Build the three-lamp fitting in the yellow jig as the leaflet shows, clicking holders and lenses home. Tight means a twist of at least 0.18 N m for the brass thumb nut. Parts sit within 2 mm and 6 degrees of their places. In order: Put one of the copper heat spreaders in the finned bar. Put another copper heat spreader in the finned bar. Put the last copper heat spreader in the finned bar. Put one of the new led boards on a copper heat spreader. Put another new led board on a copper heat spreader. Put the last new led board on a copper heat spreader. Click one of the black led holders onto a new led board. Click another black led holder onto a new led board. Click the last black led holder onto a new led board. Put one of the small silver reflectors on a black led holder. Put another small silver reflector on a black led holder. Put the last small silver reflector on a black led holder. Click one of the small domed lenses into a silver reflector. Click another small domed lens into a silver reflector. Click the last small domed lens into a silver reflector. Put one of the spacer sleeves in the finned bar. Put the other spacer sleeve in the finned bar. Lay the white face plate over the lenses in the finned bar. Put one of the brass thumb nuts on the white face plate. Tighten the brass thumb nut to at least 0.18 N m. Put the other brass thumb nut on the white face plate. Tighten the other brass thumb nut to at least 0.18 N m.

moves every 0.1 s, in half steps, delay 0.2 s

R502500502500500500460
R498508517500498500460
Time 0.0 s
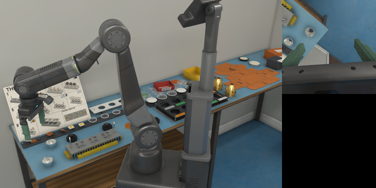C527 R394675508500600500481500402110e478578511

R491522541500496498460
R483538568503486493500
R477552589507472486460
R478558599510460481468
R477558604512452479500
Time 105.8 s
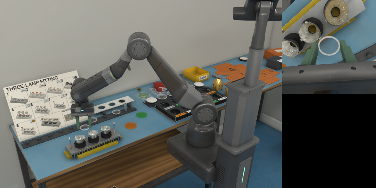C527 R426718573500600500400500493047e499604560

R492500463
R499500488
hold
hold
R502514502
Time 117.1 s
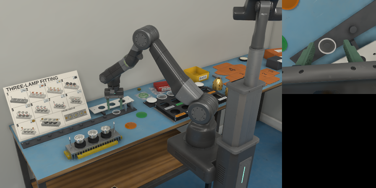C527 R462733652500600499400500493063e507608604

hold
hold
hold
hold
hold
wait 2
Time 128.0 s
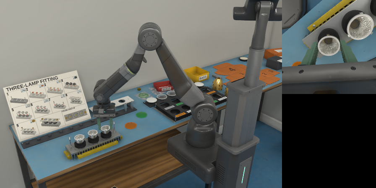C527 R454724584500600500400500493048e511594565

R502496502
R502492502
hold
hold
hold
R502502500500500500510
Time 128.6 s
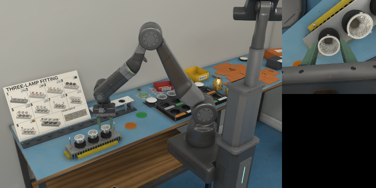C527 R454723584500600500400500493048e511594565

R502506500500500500509
hold
hold
hold
hold
hold
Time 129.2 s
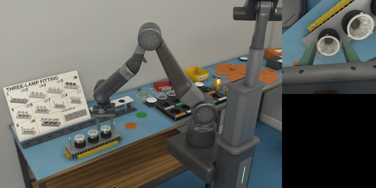C527 R454724584500600500400500493057e511594565

hold
R503470503
R504440509500502500500
R510430533500504500500
R514440560500506500500
R522466587500508500500
R530494606500508500475
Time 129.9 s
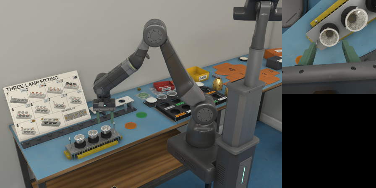C527 R455712589500600500400500495057e519589568

R538516610500508500500
R545528609500510500500
R550536603500510500500
R554540601502510500500
R554540601502510500500
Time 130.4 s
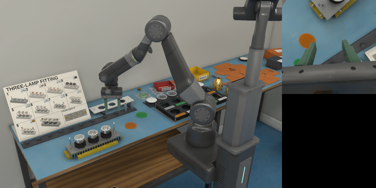C527 R466715620500600499400500504057e520591583

R552538603500510502500
R551532605500510500500
R547524608502510500500
R541514610502510500500
R537506607502508500500
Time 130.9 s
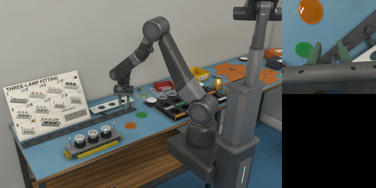C527 R479725649500600499401500514032e519597601

R531504589502506500500
R521504565
R511502532500502500500
hold
hold
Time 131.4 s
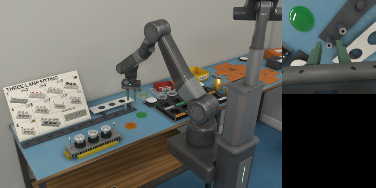C527 R486727669500600500402500519032e521603614

hold
hold
hold
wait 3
R500522498
R500542498
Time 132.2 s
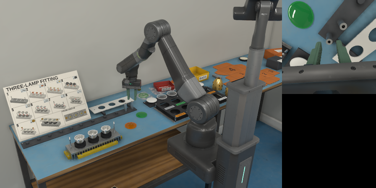C527 R486727669500600500402500519032e521603614

R500538500
R502520500
R502508500
hold
hold
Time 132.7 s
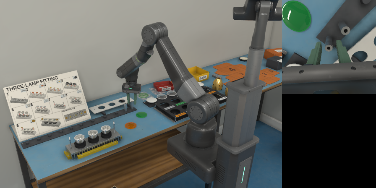C527 R486734669500600500402500519032e518607616

R502498498502500502480
hold
R502498498500500500500
hold
hold
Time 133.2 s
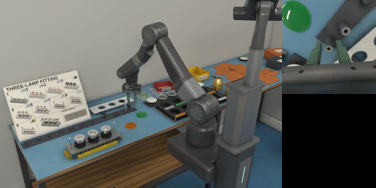C527 R486734669500600500402500519015e518606616

hold
hold
R502498500500500500495
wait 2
R502470498
R498442490
R489430461500502500500
R480436429500506500500
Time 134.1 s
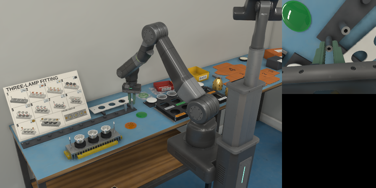C527 R486728669500600500402500519015e520603614

R472450404500508500500
R469462392500510500500
R468470386498512500500
R470474386498514500500
R470476386500514500500
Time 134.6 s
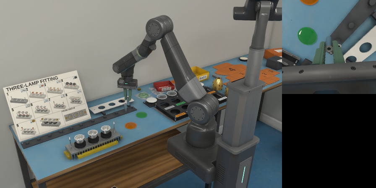C527 R478716643500600501404500527015e524592595

R469474384500512500500
R471472383498512500500
R474470387498512500500
R475468389498512500500
R476466393498510500500
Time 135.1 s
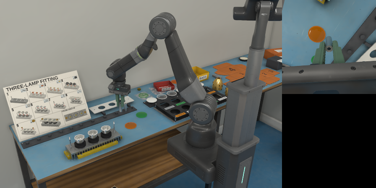C527 R469709612500600501408500539015e527586577

R480474410498506500500
R485484436
R492494467500502500500
hold
R502498500
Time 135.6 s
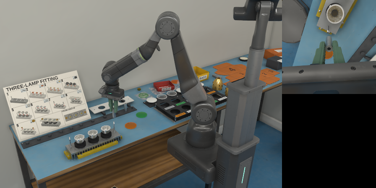C527 R464703591500600500410500543015e530584568

R502498502
hold
hold
R502498502
R503498503
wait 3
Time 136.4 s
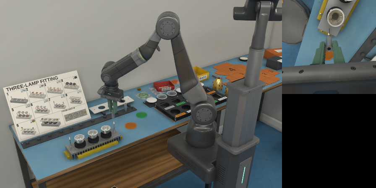C527 R464703592500600501410500544015e530584568

R502518500
R502536500
R502534500
R502524502
R504536501
R502554502
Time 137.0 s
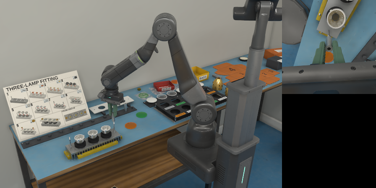C527 R464709591500600501410500544015e525586568

R500564500
R502562500498500502500
R502544500
R502524502
R502508502
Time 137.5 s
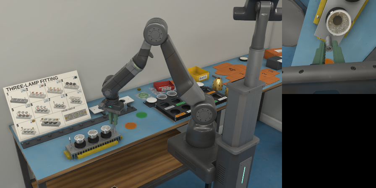C527 R464724591500600500410500544015e515592570

R502502500
hold
hold
R502500500500500500510
hold
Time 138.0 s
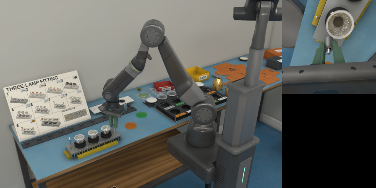C527 R464726592500600500410500544015e514593570

hold
hold
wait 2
R502488502
R503470503
R513462522500500500507
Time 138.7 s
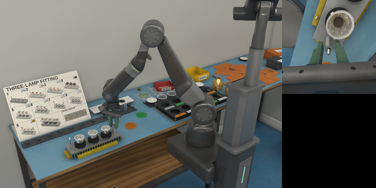C527 R464726591500600500410500544025e514592570

R531468554
R538484586
R533498609
R526510621
R518518625
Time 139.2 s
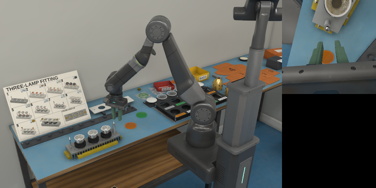C527 R471720609500600500410500544032e521589578

R512520626
R511518627
R512510626
R512502626
R511504610
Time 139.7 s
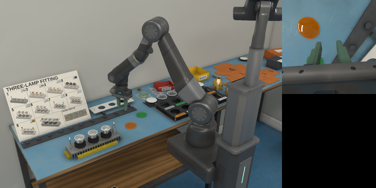C527 R474724644500600499410500544032e517597598

R509514582
R507516550
R503508520
hold
hold
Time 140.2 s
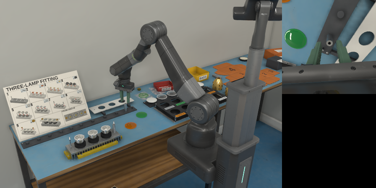C527 R476727663500600500410500544032e516604610

hold
R502498500
hold
R502496498
hold
R502498498
hold
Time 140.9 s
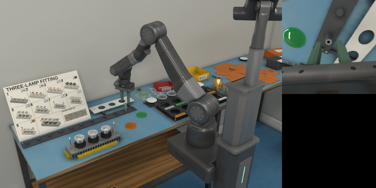C527 R476727663500600500410500544032e516603609

hold
R502522500
R504540499
R504536499
R502520500
R502508498
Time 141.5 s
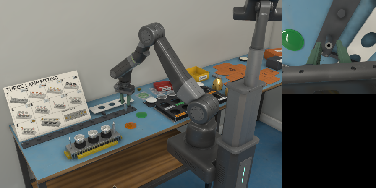C527 R476733663500600500410500544032e514607612

hold
hold
R502498500500500500480
hold
hold
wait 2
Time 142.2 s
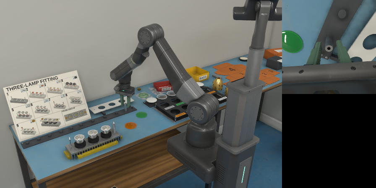C527 R476734663500600500410500544015e513607612

R502500500500500500496
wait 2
R502468498
R496440491
R475432454
R451442419
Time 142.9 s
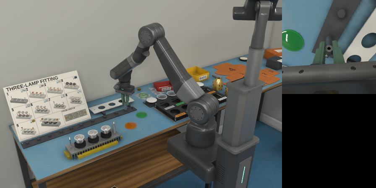C527 R476728662500600500410500544015e516604609

R437454395
R433468388
R433474386
R433476386
R435478386
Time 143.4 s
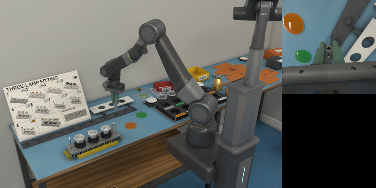C527 R459717635500600501410500544015e514597591

R435480386
R434480384
R434480384
R437478385
R437476385
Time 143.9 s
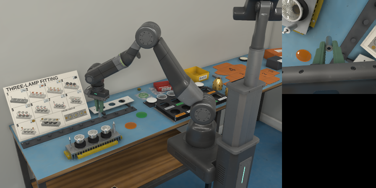C527 R438711600500600501410500544015e508597575

R437476385
R435476386
R435476388
R438476389
R448482407
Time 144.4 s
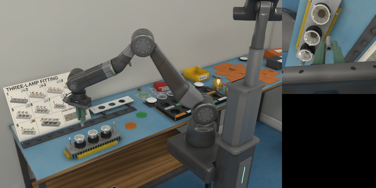C527 R420705569500600500410500544015e502602559

R464490432
R482494465
R495496489
hold
hold
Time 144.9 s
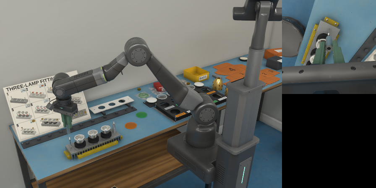C527 R412703557500600500410500544015e497607552

hold
hold
R502500502
hold
R502498502
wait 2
R502518502
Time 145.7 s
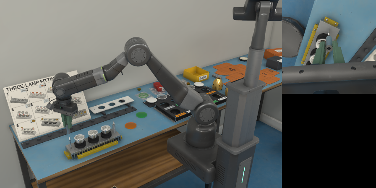C527 R412703557500600500410500544015e497607552

R504534501
R504534499
R502524500
R502534500
R502552502
R502564502
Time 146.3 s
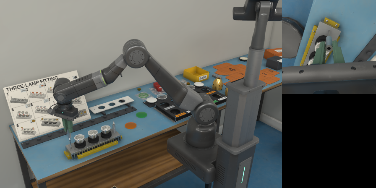C527 R413712557500600500410500544015e495610552

R502562500
R502544500
R502524500
R502510502
hold
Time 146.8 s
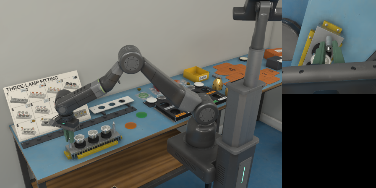C527 R413725557500600500410500544015e490615551

hold
R502500502500500500510
hold
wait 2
R502500500
hold
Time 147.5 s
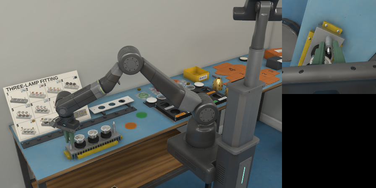C527 R413726557500600500410500544025e490616551

R502486500
R503464503
R514458524
R531470556500502500500
R542486587500506500500
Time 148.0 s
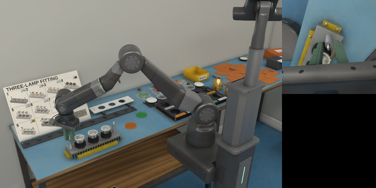C527 R414721559500600500410500544025e492613553

R547498606500512500500
R547506614500514500500
R545512617500516500500
R541516618500516500540
R539518618502516500540
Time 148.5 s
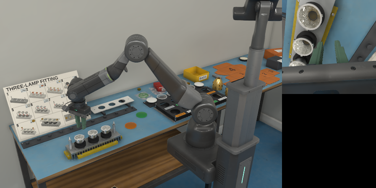C527 R425721587500600500415500553025e497606567

R539518618502518500540
R539516616500518500540
R537514619500518500537
R537514619502518500500
R537514619502518500500
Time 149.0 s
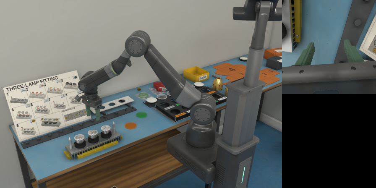C527 R436726620500600499425500567065e498608585

R537512617502518502500
R537512619500516500500
R537510619500516500500
R539512618502516500500
R539512616502514500500
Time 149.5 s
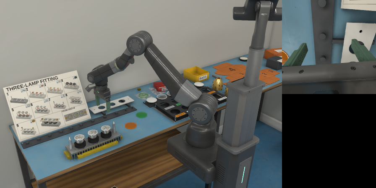C527 R447730656500600500439500579098e500615604

R534512603500510500500
R527512582500506502500
R518510551
R509504521502502500500
hold
